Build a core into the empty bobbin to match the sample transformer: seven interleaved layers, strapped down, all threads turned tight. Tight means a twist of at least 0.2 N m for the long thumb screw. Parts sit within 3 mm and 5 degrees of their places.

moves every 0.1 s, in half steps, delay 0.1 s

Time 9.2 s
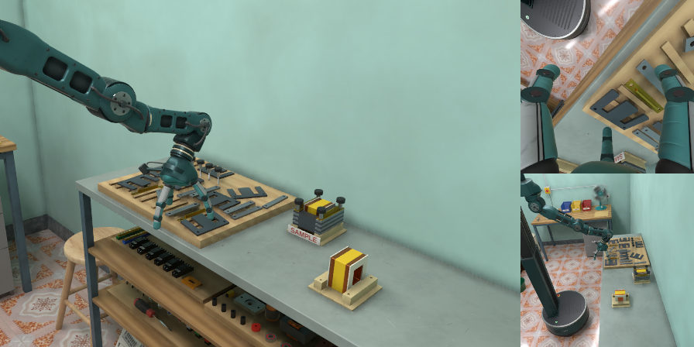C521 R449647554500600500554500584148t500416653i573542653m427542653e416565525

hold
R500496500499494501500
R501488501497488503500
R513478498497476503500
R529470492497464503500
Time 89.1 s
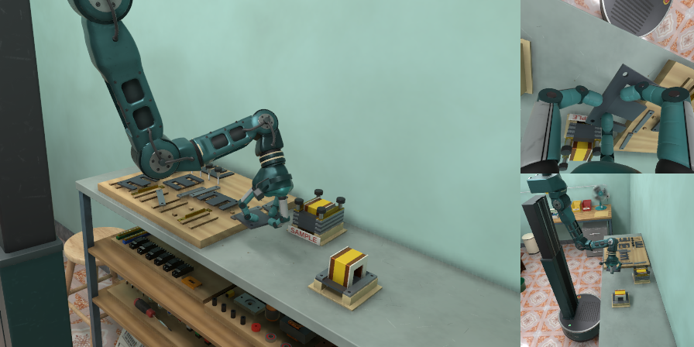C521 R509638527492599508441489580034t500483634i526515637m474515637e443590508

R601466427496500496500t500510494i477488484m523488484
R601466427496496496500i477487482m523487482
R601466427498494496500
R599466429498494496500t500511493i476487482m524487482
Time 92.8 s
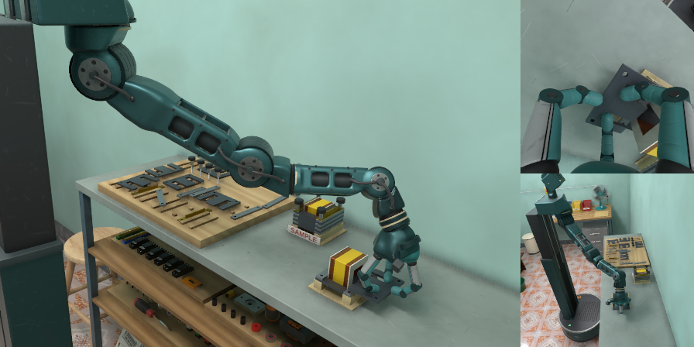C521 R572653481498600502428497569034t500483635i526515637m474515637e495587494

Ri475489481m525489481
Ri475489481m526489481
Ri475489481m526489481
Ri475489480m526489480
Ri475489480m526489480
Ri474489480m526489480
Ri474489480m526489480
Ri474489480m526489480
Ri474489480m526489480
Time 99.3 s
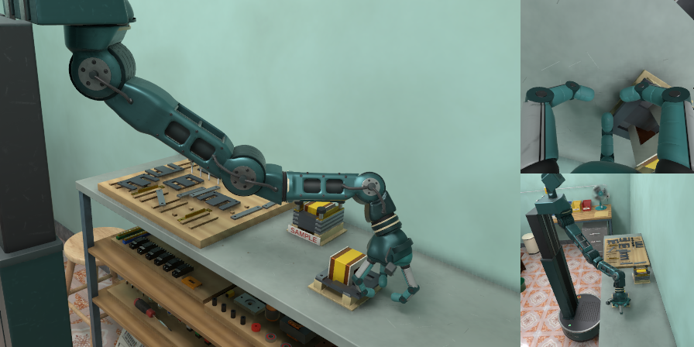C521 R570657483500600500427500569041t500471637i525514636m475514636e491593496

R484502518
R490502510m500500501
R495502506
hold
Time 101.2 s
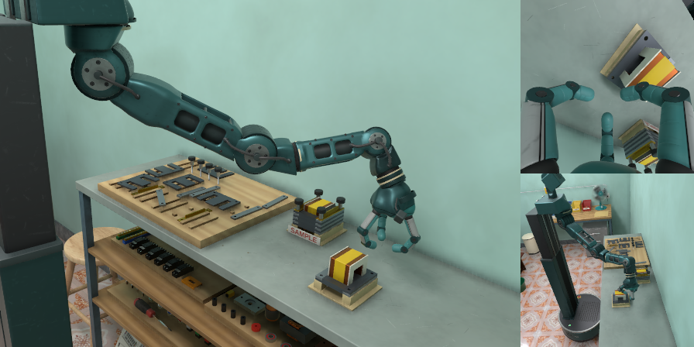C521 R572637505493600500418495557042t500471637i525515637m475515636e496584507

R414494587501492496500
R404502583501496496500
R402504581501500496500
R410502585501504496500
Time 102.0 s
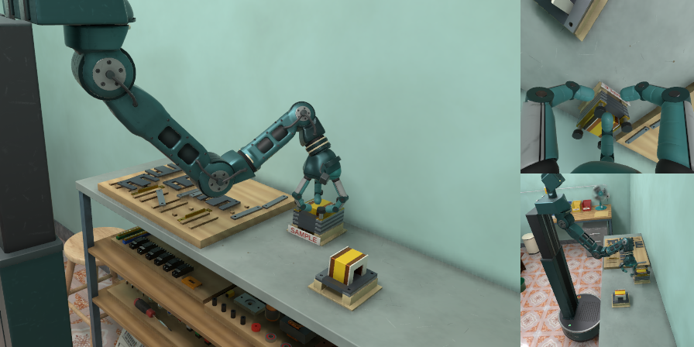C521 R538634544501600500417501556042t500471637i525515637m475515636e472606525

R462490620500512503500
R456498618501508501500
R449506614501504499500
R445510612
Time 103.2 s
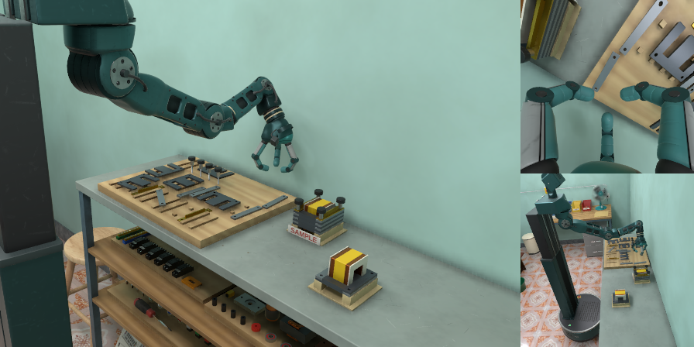C521 R514632604500600500421500561042t500471637i525515637m475515636e464583560

hold
R500502500
R500510500e500508500
R500526500e500526500
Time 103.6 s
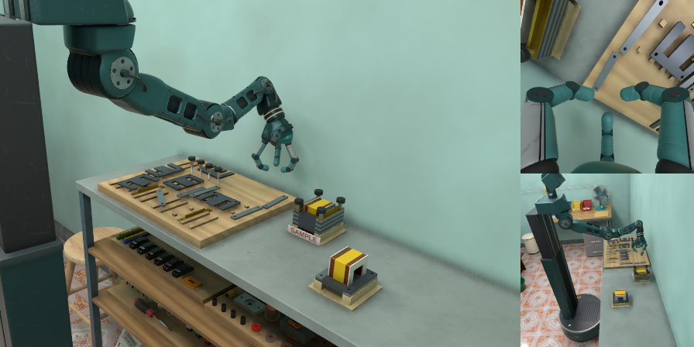C521 R514632604500600501421500561042t500471637i525515637m475515636e464583560

R501542499e500542500
R501550499e500546500
R500550500e500544500
R500544500e499542501
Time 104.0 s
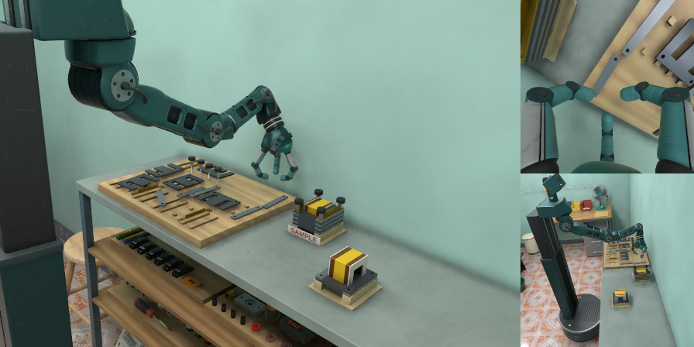C521 R514640604500600500421500561042t500471637i525515637m475515636e464590560

R500530500e499540501
R500512500
hold
hold
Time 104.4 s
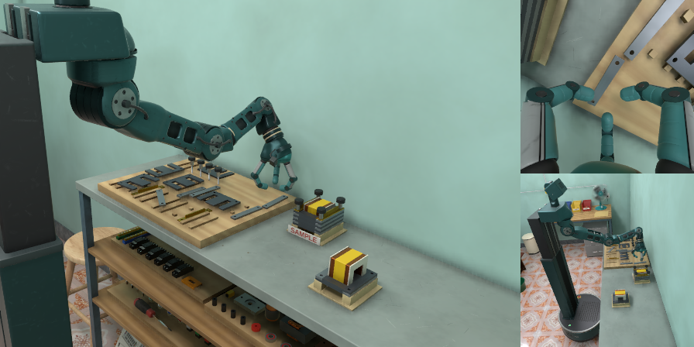C521 R514647604500600500421500561042t500471637i525515637m475515636e464598560

hold
hold
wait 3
R500508500
R500516500
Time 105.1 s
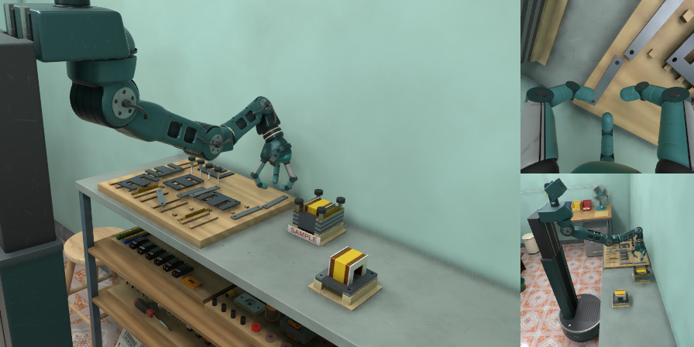C521 R514647604500600501421500561042t500471637i525515637m475515636e464598560

R501526499
R501536499
R500540497
R499540499499500499500
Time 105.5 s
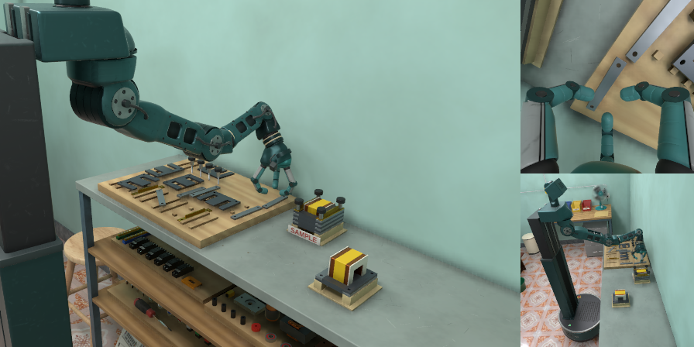C521 R514652604500600500421500561042t500471637i525515637m475515636e463598560

R500532500
R500522500
R500512500
R500506500
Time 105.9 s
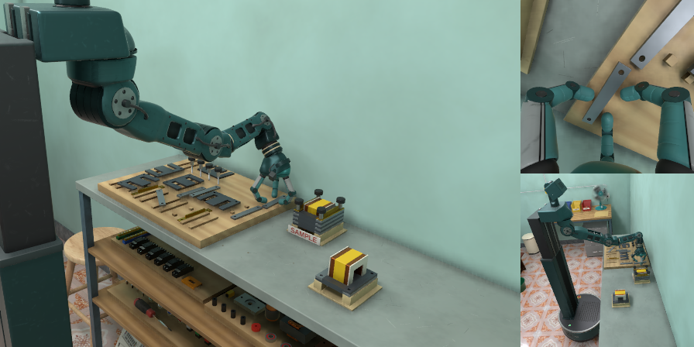C521 R514659604500600500421500561042t500471637i525515637m475515636e463599560

hold
hold
Rt500503500i498499500m502499500
Rt500505500i496497500m504498500
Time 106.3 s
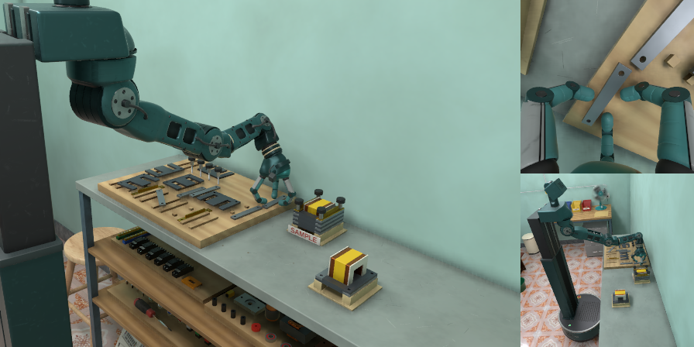C521 R514659604500600500421500561042t500471637i525515636m475515636e463598560

Rt500505500
Rt500504500i496498500m504498500
Rt500503500i496498500m504498500
Ri496498500m504498500
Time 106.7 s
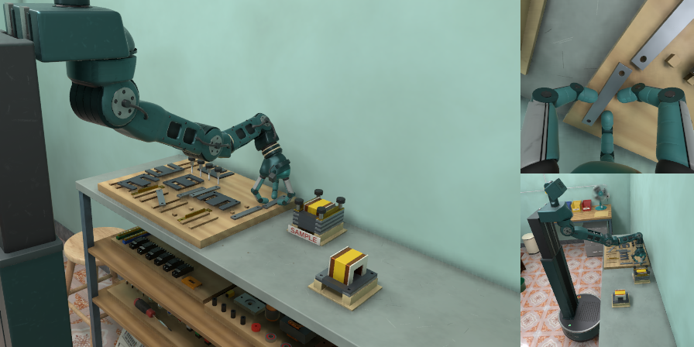C521 R514660604500600500421500561031t500476636i521512636m479512636e463598560

Rt500503500i496498500m504498500
Rt500498500i496498500m504498500
Rt500498500i496498500m504498500
Ri496498500m504498500
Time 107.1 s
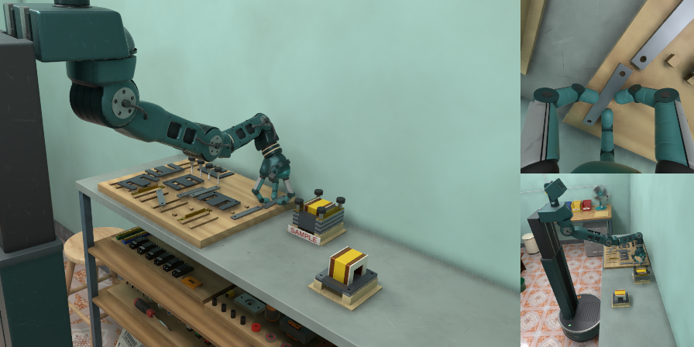C521 R514660604500600500421500561025t500477636i517510636m483510636e463598560

Ri496498500m504498500
Ri496498500m504498500
Ri496498500m504498500
Ri500500501m504498500
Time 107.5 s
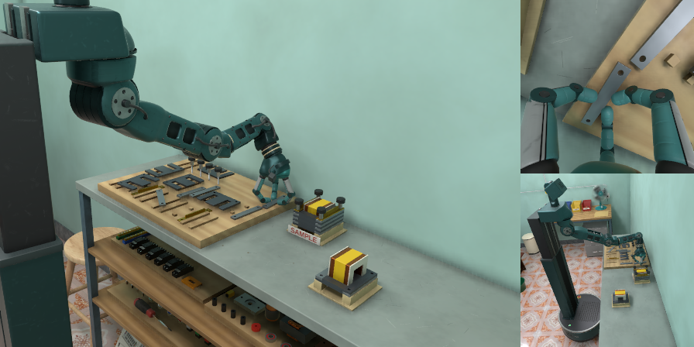C521 R514659604500600500421500561020t500475637i513507636m487508636e463598560

Ri501500500m504497500
Rt500503500i499500500m501500500
R501504499t500509496i491495494m508495494
Rt500516491i483490486m515491486
Rt500519488i479488481m521488480
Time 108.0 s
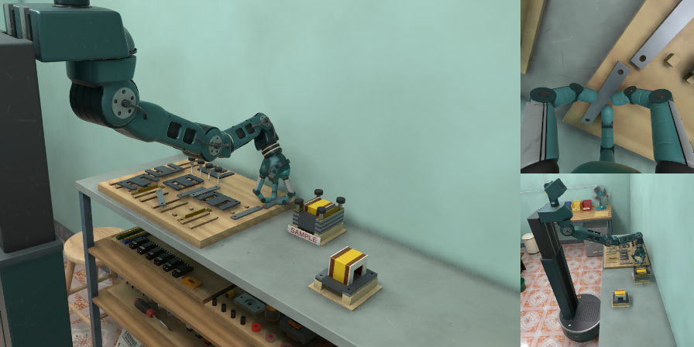C521 R514659604501600500421500561018t500475637i512507636m488507637e463598560

Rt500520488i481489482
Rm517490483
Rt500521487i486492487m515492486
hold
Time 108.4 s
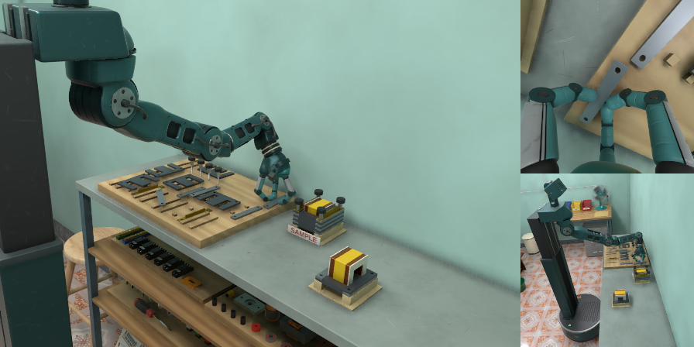C521 R514659604501600500421501561010t500474638i507504632m493504633e463598560

hold
R500506500
R499498499
R499484499
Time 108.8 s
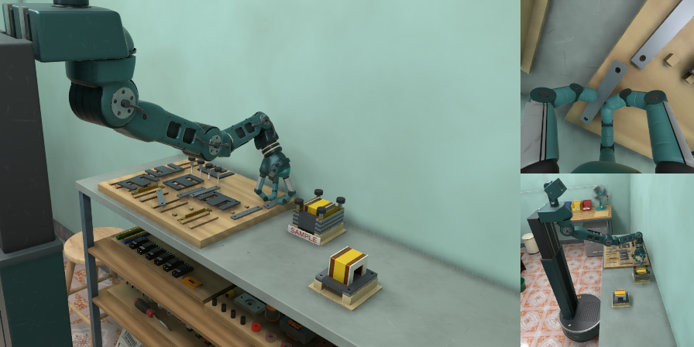C521 R514658604501600500421501561010t500475638i507504632m493504632e463598560

R500470494501500501500
R502456486503498500500
R500452473503496497500
R501450455504492496500
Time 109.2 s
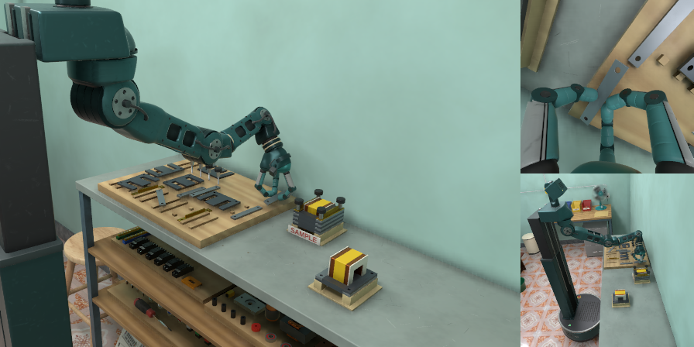C521 R514653602501600501420500560010t500476639i507504632m493504632e463601558

R502450439505490494500
R506448423505490491500
R510446411505490491500
R519452400504492493500
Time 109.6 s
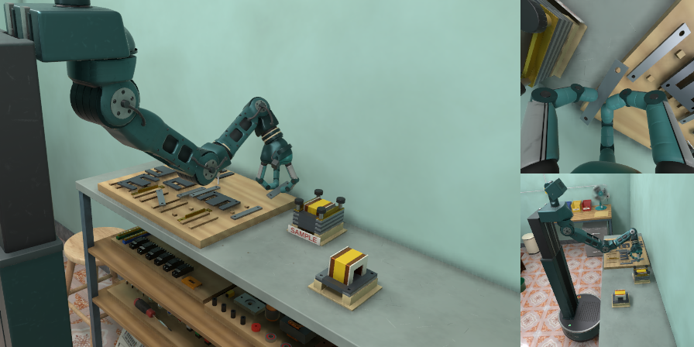C521 R515642590505600505417502555010t500476639i507504632m493504632e461613549

R532462396503496494500
R541476394500504497500
R550488393497512500500
R556498393496518502500
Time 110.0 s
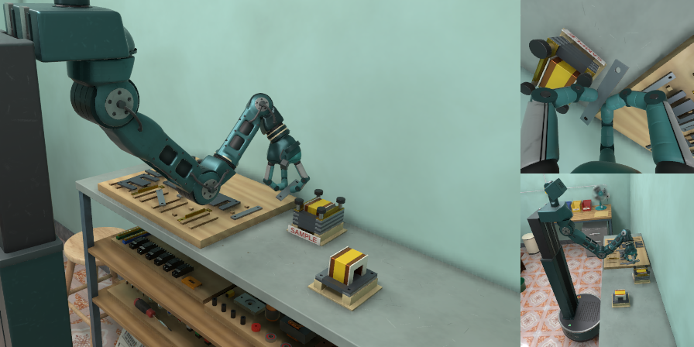C521 R521634568510599508416504553010t500476639i507504632m493504632e464620538

R556502393494522503500
R553504393496524504500
R550504391497524503500
R547506388497520503500
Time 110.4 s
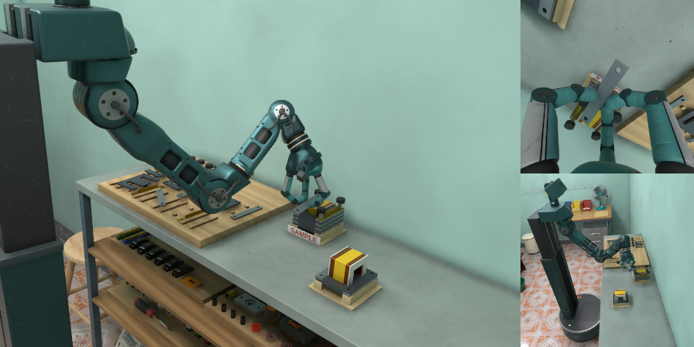C521 R533634545508600504424503565010t500476639i507504632m493504632e472620528

R546506389496514504500
R544508391497508506500
R544508391497500506500
R542506399497494506500
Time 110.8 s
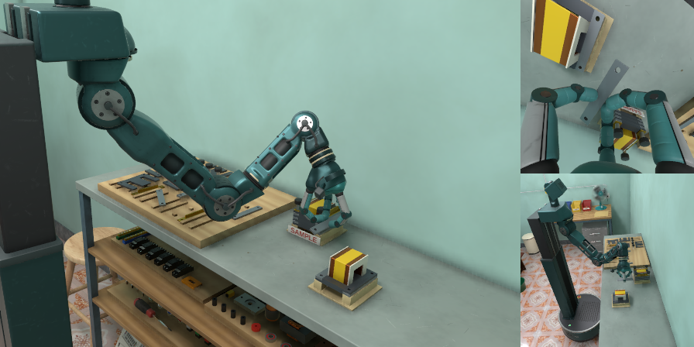C521 R543636522504600502432502573010t500476639i507504632m493504632e478619517

R537502414496492504500
R526502437497492503500
R516500460
R506500481500498500500
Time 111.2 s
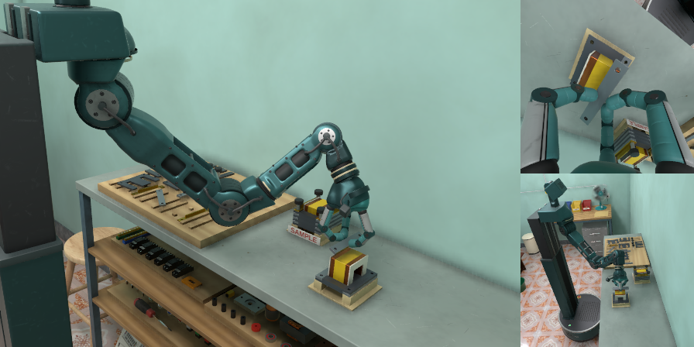C521 R550637503500600500428500570010t500476639i507504632m493504632e483616507

hold
hold
hold
hold
R500498500
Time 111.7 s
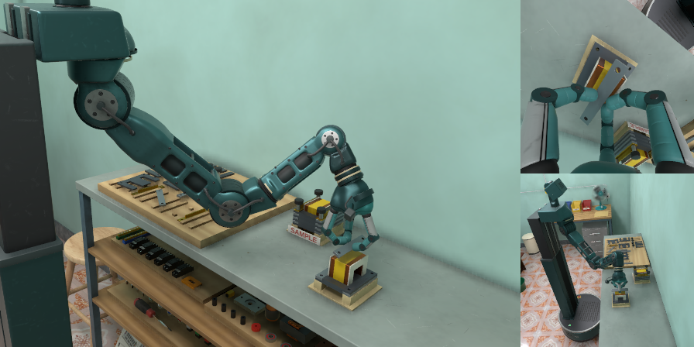C521 R551637501500600500428500569010t500476639i507504632m493504632e484616505

hold
hold
R500500500
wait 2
R500504500
R499510501
R499516501
R499520501500498500500
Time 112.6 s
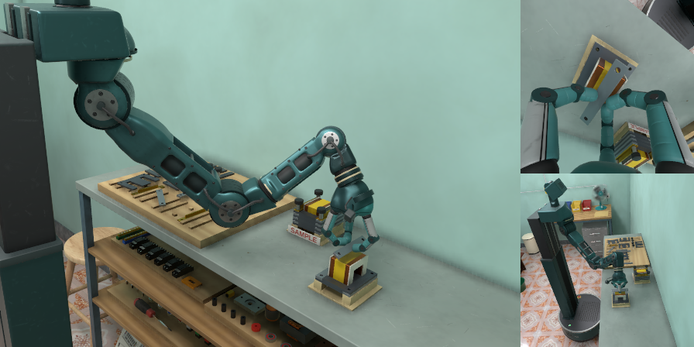C521 R551638501500600500428500569010t500476639i507504632m493504632e483616505

R499520501
R499518501
R501512501
R500506500
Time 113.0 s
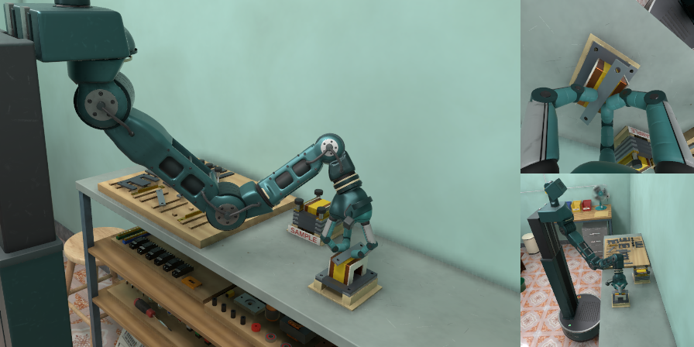C521 R551642501500600500427500569010t500476639i507504632m493504632e482618505

R499508501500500500500
hold
hold
Rt500518486i488493490m513493489
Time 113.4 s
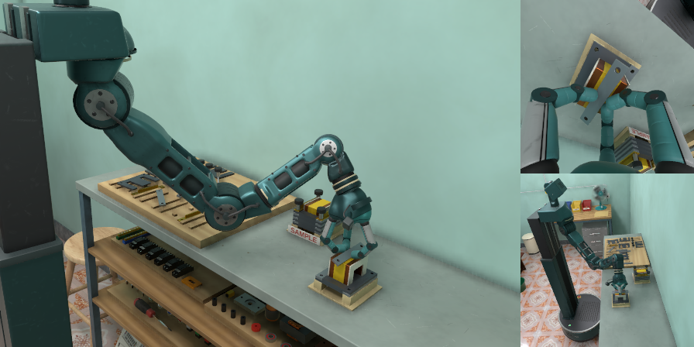C521 R551643501501600500427501569010t500476639i507504632m493504632e481618505

Rt500510491i499499497m502499497
Rt500501496i512507503m489507503
Rt500498498i517510505m484509505
Rt500497499m482511506
Ri511506503
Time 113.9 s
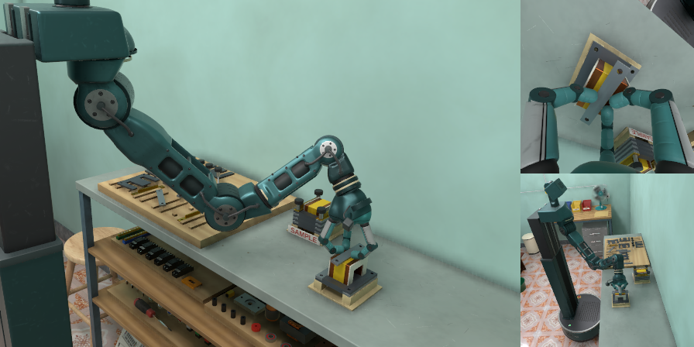C521 R551643501500600500427500569021t500476636i515508634m486508634e481619505

Rt500497500i504502501m496503501
R500500500t500499500
Rt500501500i499500500
hold
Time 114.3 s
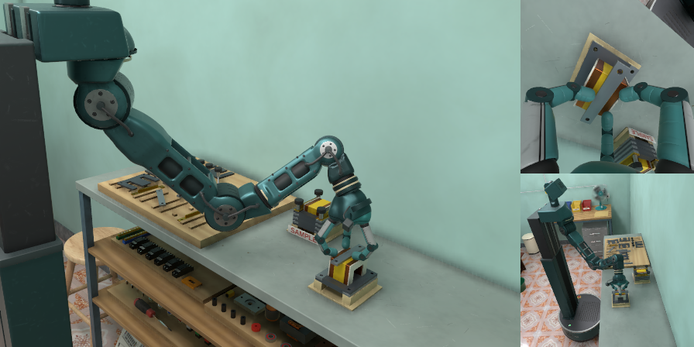C521 R551643501500600500427500569038t500473637i524514636m476514637e481618505

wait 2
R500498500
R500496500
R501490499m501500500
R503482497
R511472488
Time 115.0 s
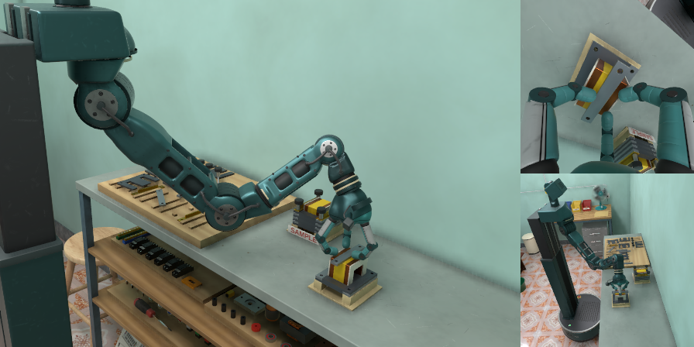C521 R551642501500600500427500569037t500473637i523513636m476514637e482618505

R522466479
R530464471
R533468468
R530476471
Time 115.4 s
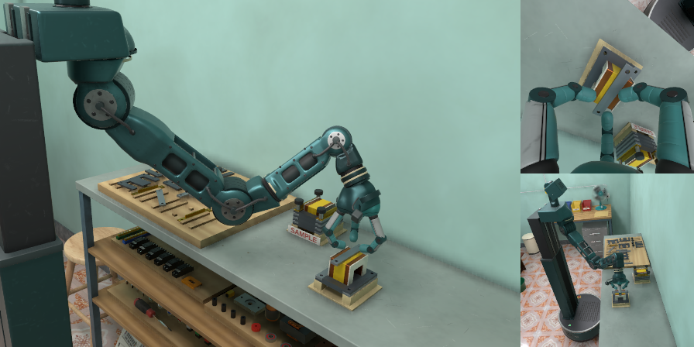C521 R555636497500600500427500569037t500473637i523513636m476514637e486613504

R522484479
R510492490
hold
hold
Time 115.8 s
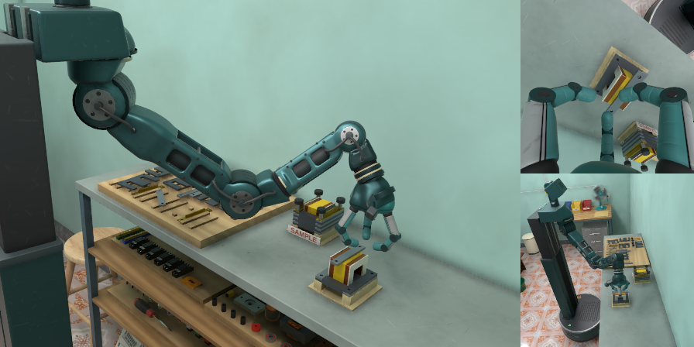C521 R560632492500600500427500569037t500473637i523513636m477514637e490608501

R500500500
hold
R500500500500502500500
hold
hold
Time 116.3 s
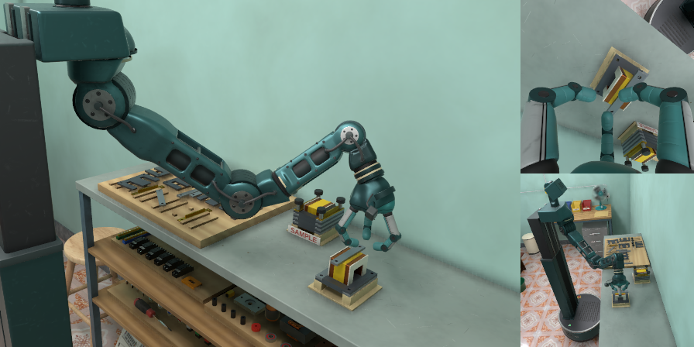C521 R560632492500600500428500569037t500473637i523513636m477514637e490608501

Rt500497500i502501500m498501500
Rt500493503i507504504m493504504
Rt500489508i511506511m489507511
Rt500484515i515509515m489507513
Rt500482512i515508511m487507510
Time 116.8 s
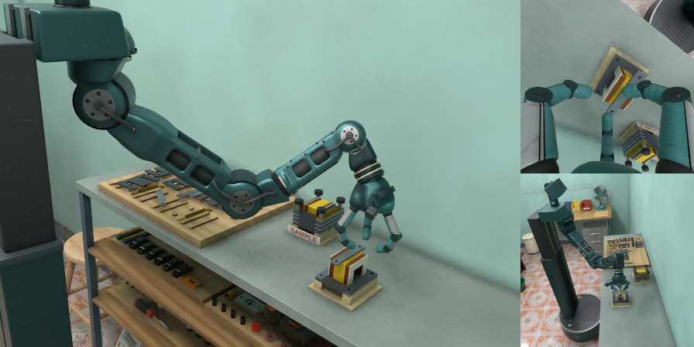C521 R560632492500600500428500569056t500464642i532518644m468518644e490608501

Rt500481507i516509506m484509506
Rt500483502i515509502m483510503
Rt500482500i516509501m482510501
Rt500482500i516509500m483510500
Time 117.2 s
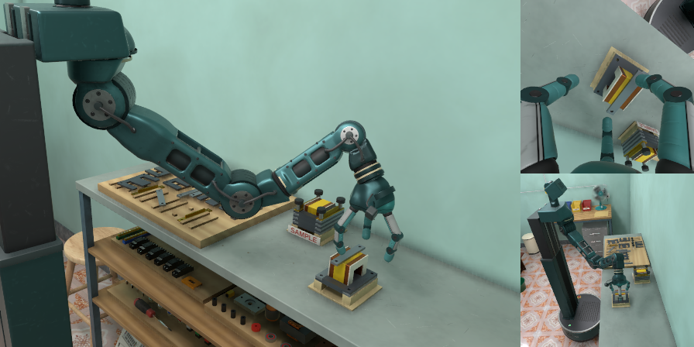C521 R560632492500600500428500569100t500441653i551529653m450529653e490608501

Rt500481500i516509500m484509500
Rt500484499i515509499m485509499
Rt500490499
Rt500495500
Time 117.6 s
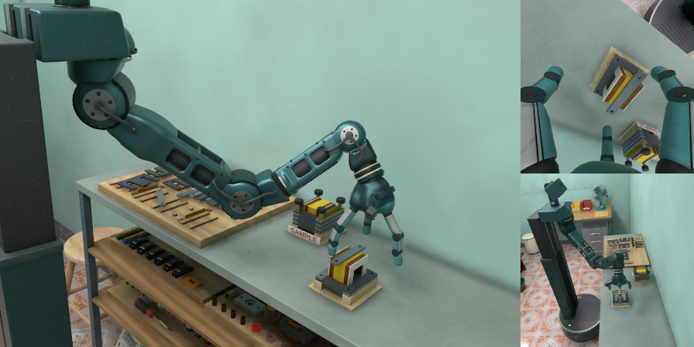C521 R560632492500600500428500569146t500419652i571541653m429541652e490608501

hold
hold
hold
hold
R500506500
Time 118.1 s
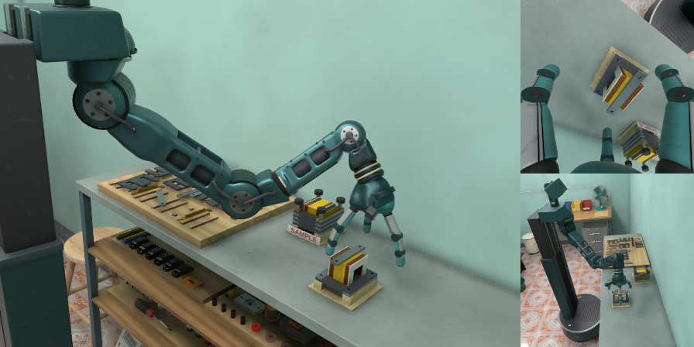C521 R560632492500600500428500569148t500415653i573542652m427542652e490608501

R499514501
R497524503499500499500
R497528503
R497530503
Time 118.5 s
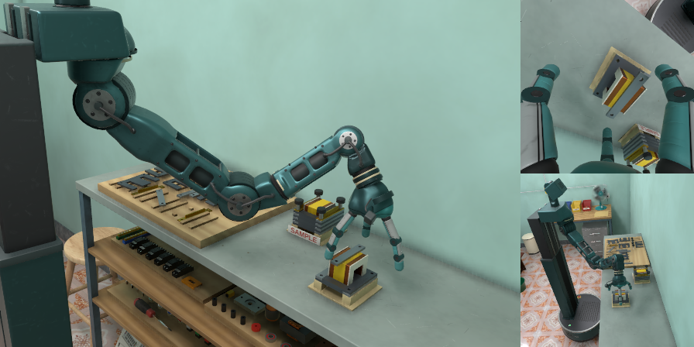C521 R560636493501600499428501569148t500415653i573542652m427542652e489610501

R499526501
R499518501
R500510500
hold
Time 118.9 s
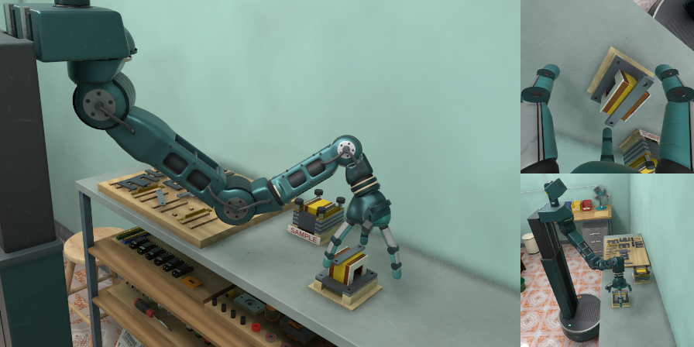C521 R559641493501600499428501569148t500415653i573542652m427542652e487612502

hold
R500500500
hold
Ri497498500m504498500
hold
Ri496498500m505497500
Ri495497500m506497500
Ri495497500m506496500
Ri494497500m506497500
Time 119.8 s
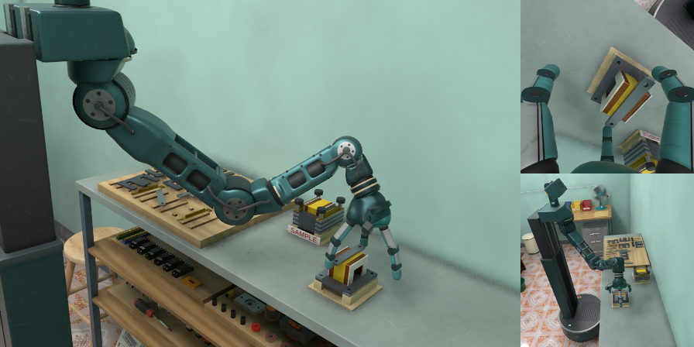C521 R559641493501600499428501569144t500415653i568539652m433539652e487612502

Ri495497500
Ri495497500m504498501
Ri493496500m505497501
Ri491495501m507496502
